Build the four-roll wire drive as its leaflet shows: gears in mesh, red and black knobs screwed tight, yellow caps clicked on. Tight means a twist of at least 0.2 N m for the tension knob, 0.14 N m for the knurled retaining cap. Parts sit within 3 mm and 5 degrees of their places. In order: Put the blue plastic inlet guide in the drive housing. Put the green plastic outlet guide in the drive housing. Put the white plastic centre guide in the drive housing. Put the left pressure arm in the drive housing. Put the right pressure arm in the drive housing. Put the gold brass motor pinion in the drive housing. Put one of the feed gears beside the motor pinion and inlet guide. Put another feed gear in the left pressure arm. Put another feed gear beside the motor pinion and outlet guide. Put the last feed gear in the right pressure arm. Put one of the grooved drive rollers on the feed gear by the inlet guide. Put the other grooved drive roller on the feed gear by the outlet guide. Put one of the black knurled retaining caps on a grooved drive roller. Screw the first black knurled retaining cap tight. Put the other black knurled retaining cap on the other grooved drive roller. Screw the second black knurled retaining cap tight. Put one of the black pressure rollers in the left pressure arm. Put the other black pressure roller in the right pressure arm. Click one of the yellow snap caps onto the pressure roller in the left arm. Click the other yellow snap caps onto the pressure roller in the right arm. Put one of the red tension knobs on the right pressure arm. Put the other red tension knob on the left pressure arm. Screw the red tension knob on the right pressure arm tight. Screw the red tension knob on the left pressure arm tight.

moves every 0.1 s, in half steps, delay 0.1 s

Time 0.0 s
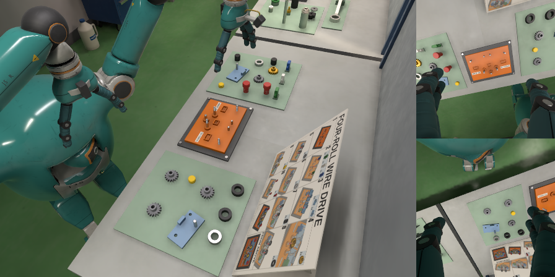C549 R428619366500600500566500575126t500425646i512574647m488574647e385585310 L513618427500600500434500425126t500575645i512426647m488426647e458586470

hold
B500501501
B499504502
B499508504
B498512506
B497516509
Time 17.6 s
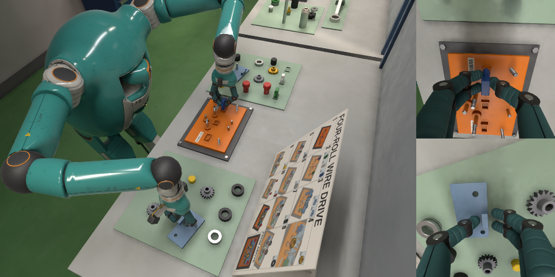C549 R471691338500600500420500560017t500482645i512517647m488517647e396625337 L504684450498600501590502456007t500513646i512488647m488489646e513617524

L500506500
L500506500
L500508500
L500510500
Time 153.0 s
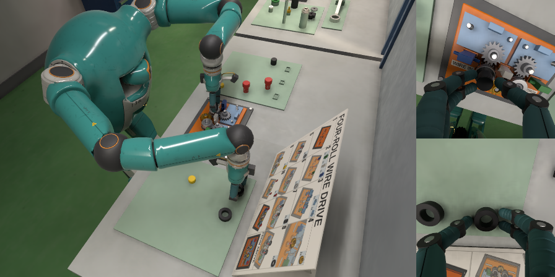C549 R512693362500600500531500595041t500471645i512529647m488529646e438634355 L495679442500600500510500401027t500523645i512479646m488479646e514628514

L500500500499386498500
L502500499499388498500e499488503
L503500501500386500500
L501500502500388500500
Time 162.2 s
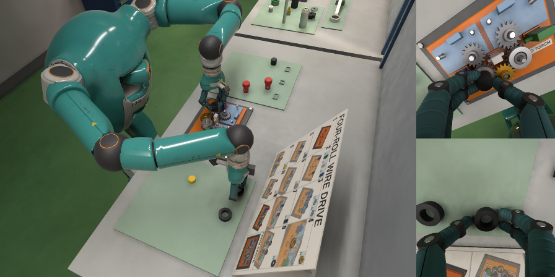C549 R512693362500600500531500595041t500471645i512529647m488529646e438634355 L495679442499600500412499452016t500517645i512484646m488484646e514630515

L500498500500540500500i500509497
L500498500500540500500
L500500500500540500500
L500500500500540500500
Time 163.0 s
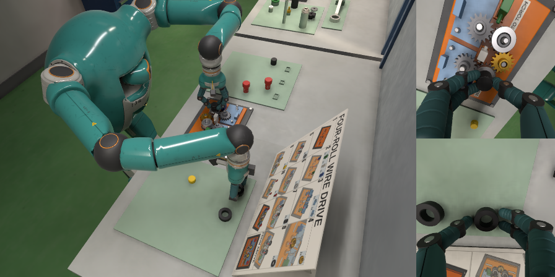C549 R512693362500600500531500595041t500471645i512528647m488529646e438634355 L495679442500600500401500512016t500517645i512484646m488484646e514630514

L500498500500540500500
L500500500500540500500
L501500502500540500500
L501498502498540501500
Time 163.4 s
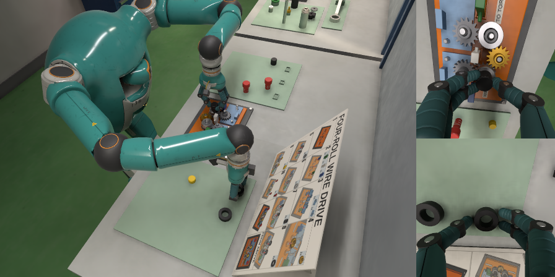C549 R512693362500600500531500595041t500471645i512529647m488529646e438634355 L495679442500600500409500541016t500517645i512484646m488484646e514630514

L502500499501540502500
L502500499501540502500
L500498500500540500500
L500500500500540500500t500484493i500511496m500511496
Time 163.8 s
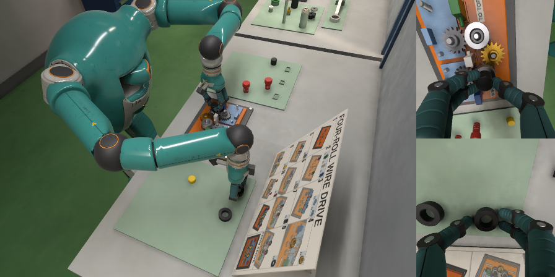C549 R512693362500600500531500595041t500471645i512529647m488529646e438634355 L495679443500600500425500566016t500517645i512484646m488484646e514630515

L500500500500540500500t500486494i500510497m500510497
L500498500500540500500
L502498499500540500500
L502500499501540502500
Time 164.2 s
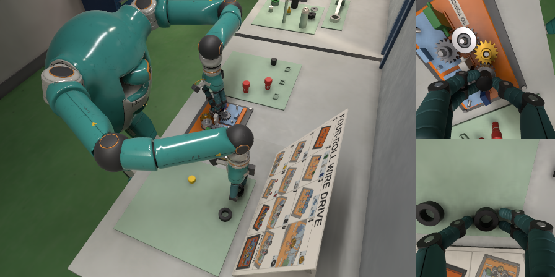C549 R512693362500600500531500595041t500471645i512529647m488529646e438634355 L495679443500600500449500586016t500517645i512484646m488484646e514631515

L500500500501540502500
L500500500500540500500t500484493i500511496m500511496
L500500500500540500500t500486494i500509497m500510497
L500500500500540500500
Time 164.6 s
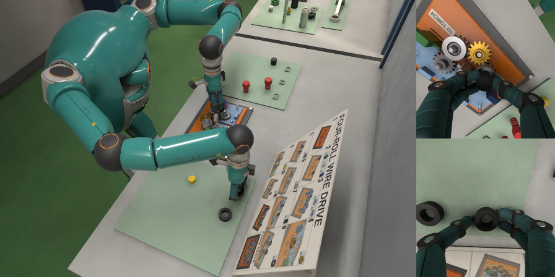C549 R512693362500600500531500595041t500471645i512529647m488529646e438634355 L495679443500600500477500597016t500517645i512484646m488484646e514631515

L502500499500540500500t500485493i500510496m500510496
L502500499501540502500t500483492i500512495m500512495
L500500500501542502500t500481491i500514495m500513495
L500500500500540500500t500480491m500514495
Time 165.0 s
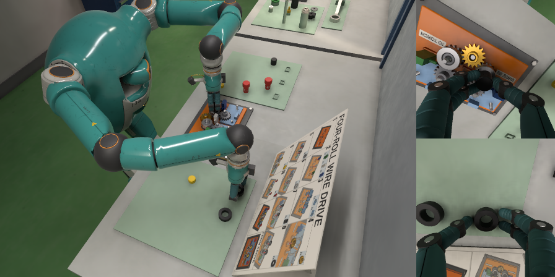C549 R512693362500600500531500595041t500471645i512529647m488529646e438634355 L495679443500600500507500600016t500517645i512484646m488485646e514631515

L500500500500524500500i500514495
L500500500500498500500
hold
hold
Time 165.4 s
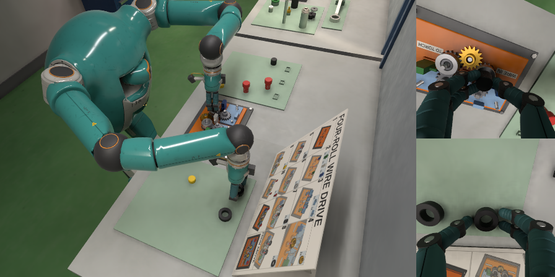C549 R512693362500600500531500595041t500471645i512529647m488529646e438634355 L495679443500600500513500599015t500517645i512484646m488485646e514632515

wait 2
Lt500482492i500513495m500513495
L500498500t500492497i500506498m500506498
Lt500501500i500499500m500499500
L500496500t500502500i500498500m500498500
L500482500t500503500i500497500m500497500
L501462502500500500500t500503500i500497500m500497500
L508436508500492500500t500505500i500495500m500495500
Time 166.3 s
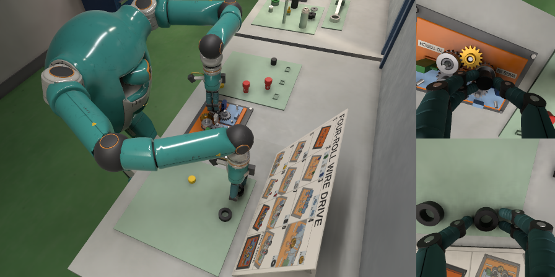C549 R512693362500600500531500595041t500471645i512529647m488529646e438634355 L495677443500600500513500599022t500520645i512481646m488481646e514629515

L517422519500482500500e498440520
L540436548500460500500e498436557
L562464576500438500500m500498500
L575486590500420500500
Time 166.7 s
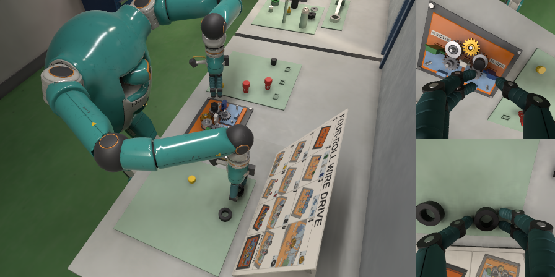C549 R512693362500600500531500595041t500471645i512529647m488529646e438634355 L504662453500600500484500599031t500525645i512477646m488477647e513619526

L576496592500412500500
L575498590502406499500
L571500585502404499500
L568500584502402499500e478488572
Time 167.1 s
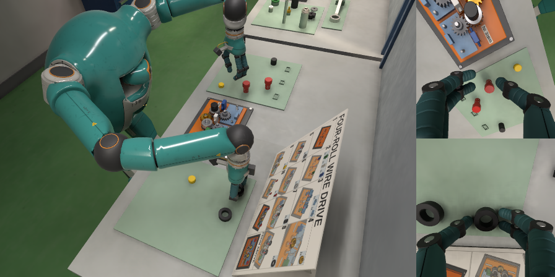C549 R512693362500600500531500595041t500471645i512528647m488529646e438634355 L518662470500600500430500572031t500525645i512477646m488476647e511618545

L567500582502402499500e477486564
L566498579499402498500
L564500579500400500500
L567500580502402499500
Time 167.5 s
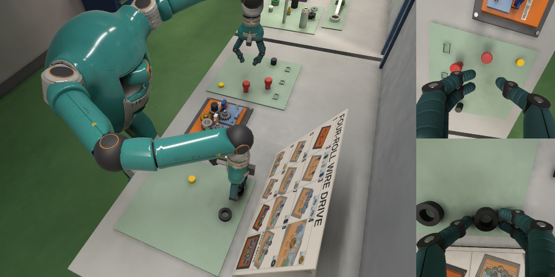C549 R512693362500600500531500595041t500471645i512529647m488529646e438634355 L533662487500600499400500505031t500525645i512477646m488476647e506616558

L568500584502402499500
L572500589502402499500
L574502588502406499500
L574506588501414497500e488496518
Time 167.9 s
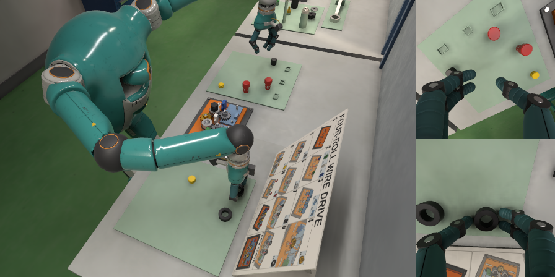C549 R512693362500600500531500595041t500471645i512529647m488529646e438634355 L551662508499600500429500430031t500525645i512477646m488476647e503616564

L569518586501424497500
L551550563502444499500
L532584539502464499500
L515580515501482497500
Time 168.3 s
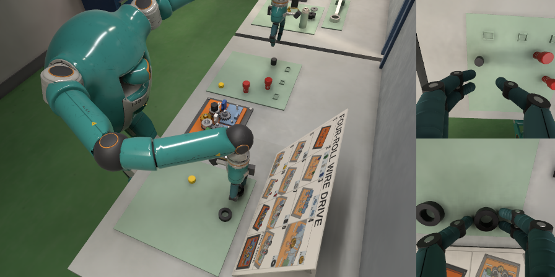C549 R512693362500600500531500595041t500471645i512528646m488529646e438634355 L562669522499600500464500407031t500525645i512477646m488476647e502619566

L503558503
L499530498
hold
hold
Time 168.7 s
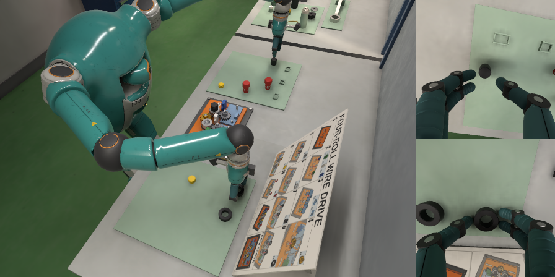C549 R512693362500600500531500595041t500471645i512529647m488529646e438633355 L563680523500600500469500405031t500525645i512477646m488476647e502622567

L502518499
L502538499
L502546499
L502540499
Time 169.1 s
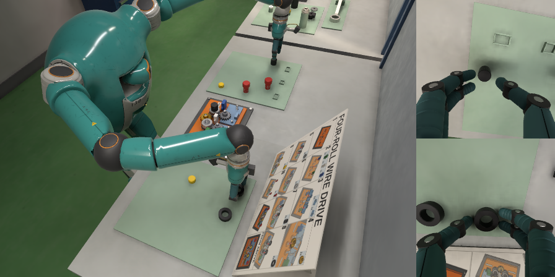C549 R512693362500600500531500595041t500471645i512528647m488529646e438633355 L563685523500600500469500405031t500525645i512477646m488476647e503624567

L500526500
hold
L500500500500500500500
hold
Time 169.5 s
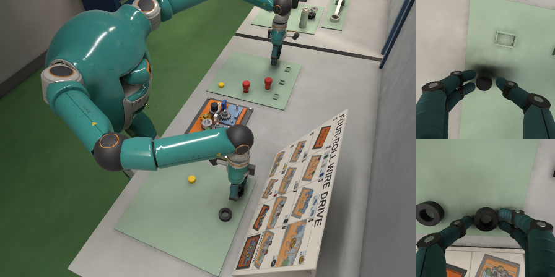C549 R512693362500600500531500595041t500471645i512529647m488529646e438633355 L563690523500600500469500405031t500525645i512477646m488476647e503625567

Lt500496500i500503500m500504500
L500500500t500495500i500504500m500505500
L498502501m500505500
Lt500495500i500504500m500505500
Lt500495500i500504500m500505500
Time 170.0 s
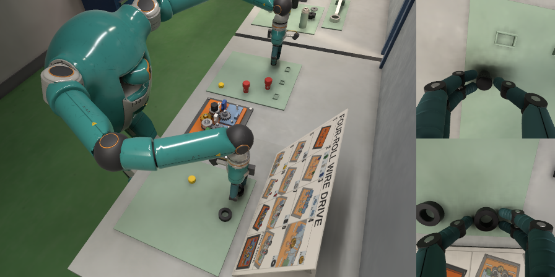C549 R512693362500600500531500595041t500471645i512529647m488529646e438633355 L563690523500600500469500405023t500520645i512480646m488481647e503625567

Lt500501500i500504500m500501500
Lt500501500i500504501
Li500504501
Li500505500
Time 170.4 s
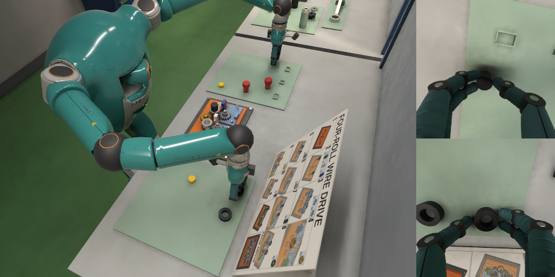C549 R512693362500600500531500595041t500471645i512529647m488529646e438633355 L563690523500600500469500405020t500520646i512484647m488481647e503625567

Lt500497499i500502499m500503499
L500498500t500493498i500504498m500505499
L500482500t500489496i500506497m500507498
L500460500m500507497
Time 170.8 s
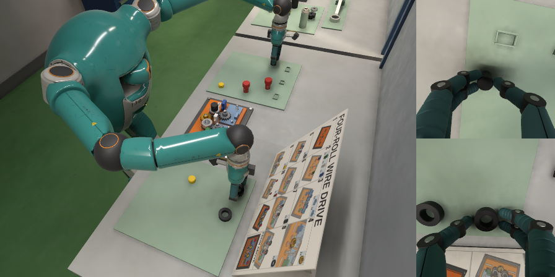C549 R512693362500600500531500595041t500471645i512528647m488529646e438634355 L563689523500600500469500405018t500519646i512486647m488482647e502625567

L497432497500496500500t500493497i500505498m500506498
L491414489500488500500t500493498
L469424457500470500500e498466494
L445450428501450502500e502470488
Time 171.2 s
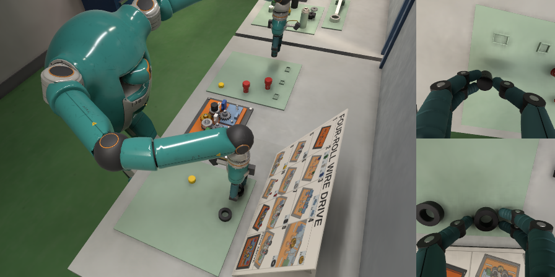C549 R512693362500600500531500595041t500471645i512529647m488529646e438634355 L561674521501600500476500403017t500519645i512486646m488483646e502619566

L434474411501436502500e506488484
L429490404500426500500t500491497i500506498m500507498e512496477
L430500406500418500500t500490496i500507497m500508497e514494472
L431502408500412500500i500508497
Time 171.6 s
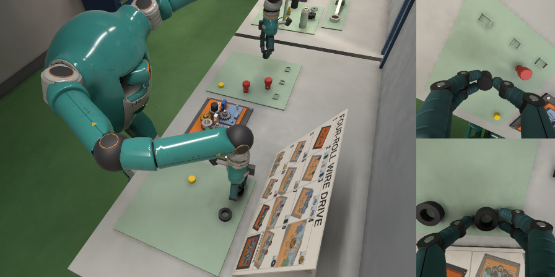C549 R512693362500600500531500595041t500471645i512529647m488529646e438634355 L546669502500600500524500403017t500518645i512486646m488483646e504616562

L431500408500410500500
L434498411500410500500
L435500412500410500500
L433502413500408500500
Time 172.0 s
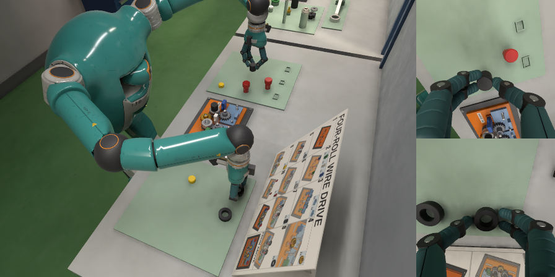C549 R512693362500600500531500595041t500470645i512529647m488529646e438634355 L529669480500600501584500446017t500518645i512486646m488483646e508616551

L433500413500406500500e517490437
L432500411498406501500e515488427
L431500408498406501500e511486419
L428502407500408500500
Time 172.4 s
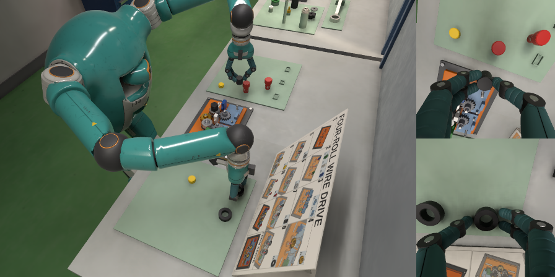C549 R512693362500600500531500595041t500470645i512529647m488529646e438634355 L516670463500600500600500504017t500518645i512486646m488483646e512613535

L426498403500412500500
L426498401500418500500
L427500405500426500500
L428502407500436500500
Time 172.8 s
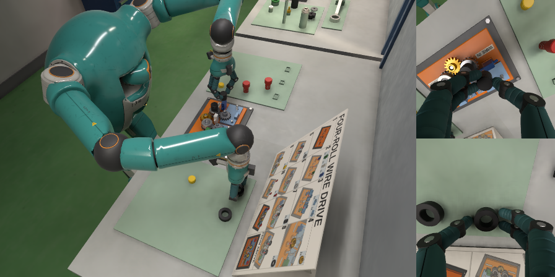C549 R512693362500600500531500595041t500470645i512529647m488529646e438634355 L500669442500600501578500563017t500518645i512486646m488483646e511611513

L441508421497452499500
L461518449497474499500
L481522475498490501500t500492497i500506498m500507498
L493514490t500494498i500505498m500506498
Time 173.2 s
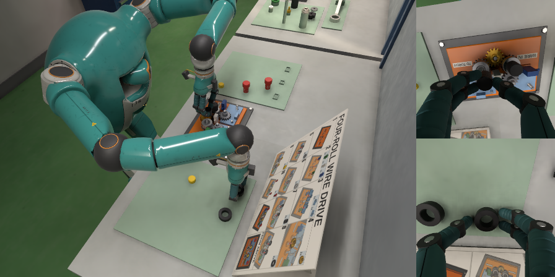C549 R512693362500600500531500595041t500470645i512529647m488529646e438634355 L489672428500600500556500583017t500518645i512486646m488483646e508611500

L499504498
hold
hold
hold
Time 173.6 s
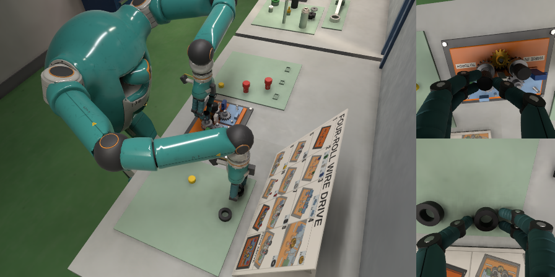C549 R512693362500600500531500595041t500470645i512528647m488529646e438634355 L488673427500600500556500583017t500519645i512486646m488483646e508612500

L501502502
L501506502
L500512500
L498514501
L498516501
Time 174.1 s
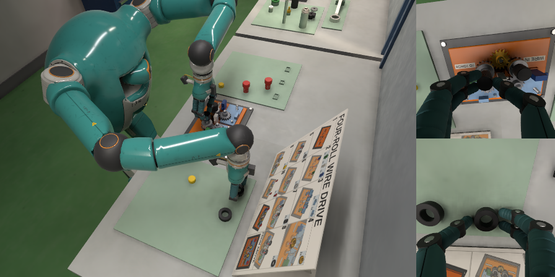C549 R512693362500600500531500595041t500470645i512528647m488529646e438634355 L488675427500600500556500583017t500519645i512486646m488483646e508613500

L500516500
L500510500
hold
Lt500491497
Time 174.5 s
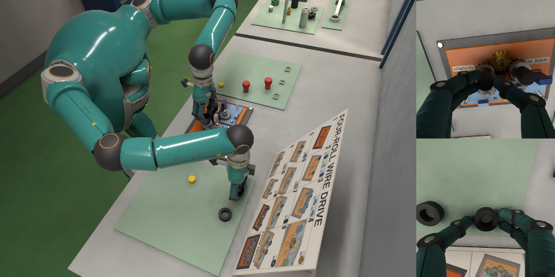C549 R512693362500600500531500595041t500470645i512529647m488529646e438634355 L488677427500600500556500583017t500519645i512486646m488483646e508614500

Lt500490497i500506498m500507498
L500502500500508500500t500489496i500507498m500508498
L502502499500546500500
L502502499501588502500
L501502497501608502500
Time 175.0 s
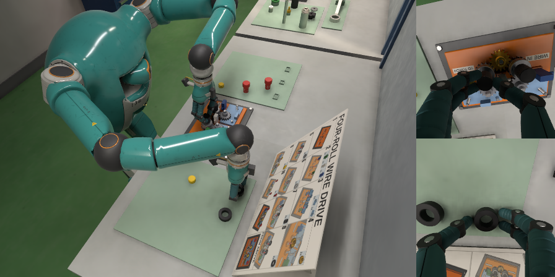C549 R512693362500600500531500595041t500470645i512529647m488529646e438634355 L488677427500600500574500568017t500518645i512486646m488483646e509615500

L501502497500612500500
L501502497498614501500e501506497
L500502496498614501500
L500502496500614500500
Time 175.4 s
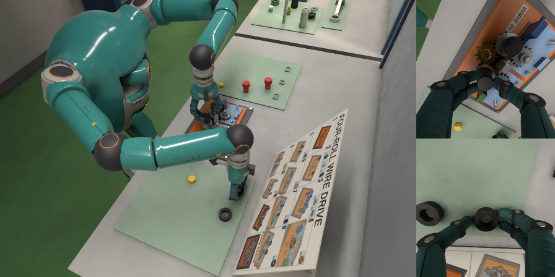C549 R512693362500600500531500595041t500470645i512528646m488529646e438634355 L489677427499600500600501491017t500518645i512486646m488483646e509617500

L498502496500614500500
L498502496498614501500
L497502497498614501500
L497502497500614500500
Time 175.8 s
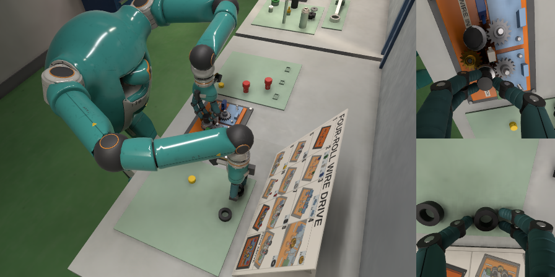C549 R512693362500600500531500595041t500470645i512528647m488529646e438634355 L489677427499600500559500420017t500518645i512486646m488483646e509620499

L495504498500614500500
L496504500499614503500
L496502500499614503500
L496502500500614500500
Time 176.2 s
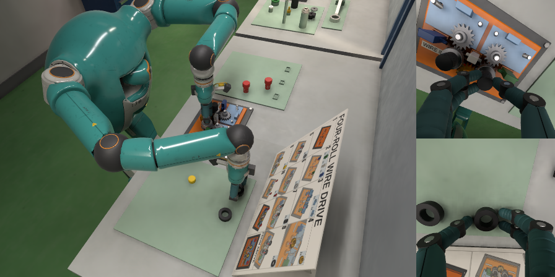C549 R512693362500600500531500595041t500470645i512529647m488529646e438634355 L489677427499600500470499405017t500518645i512486646m488483646e510622499

L494504502500614500500e499504498
L494504502500614500500
L495502504501614502500
L497502503501614502500
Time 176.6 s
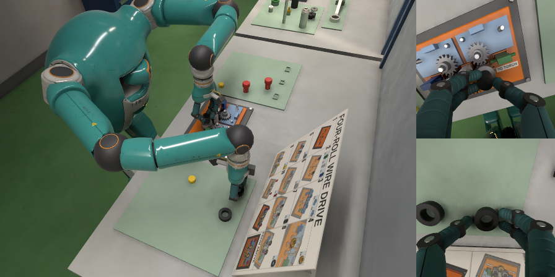C549 R512693362500600500531500595041t500470645i512529647m488529646e438634355 L488677426500600500413500450017t500518645i512486646m488483646e510623499

L497504503501614502500
L498504505501614502500
L498504505501612502500
L500504504500614500500
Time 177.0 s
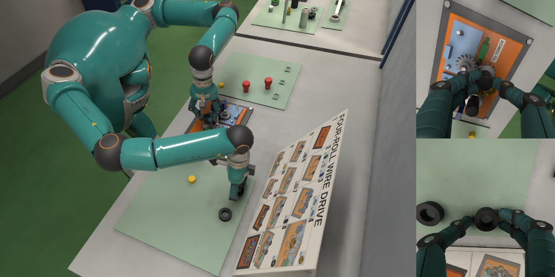C549 R512693362500600500531500595041t500470645i512528647m488529646e438634355 L488678427500600500405500532017t500518645i512486646m488483646e510625498

L500504506500614500500
L502504506501614502500
L502504504501612502500
L503504503501612502500
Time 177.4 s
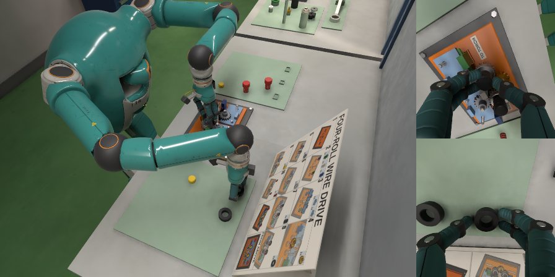C549 R512693362500600500531500595041t500470645i512528647m488529646e438634355 L488678427500600500460500592017t500518645i512486646m488483646e510627499

L503504503500606500500
L503504503500568500500
hold
hold
